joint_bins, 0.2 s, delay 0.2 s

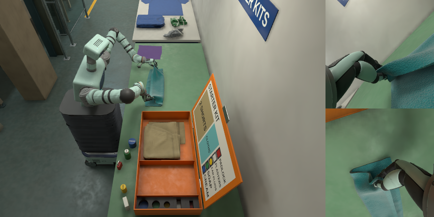R joints 120 48 -109 119 85 -48 -85, 506 -19 66, 76 44 -48, -50 -8 -86, 0, tips 11 34 104, 18 39 104, 3 42 105. L joints 85 105 -111 123 -26 -49 151, 526 414 62, 61 0 -79, -79 0 -61, 0, tips 12 -30 105, 18 -42 105, 3 -41 106. Torso joints 160. Base. Camera 585 -1186 1238, 0 67 -74, 100 0 0

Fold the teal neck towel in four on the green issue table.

129 126 125 128 125 130 131 0 128 128 128 128 128 128 128 128 128 127 127 128 128 128 127 129 0 128 128 128 128 128 128 128 128 128 128 128 128 128
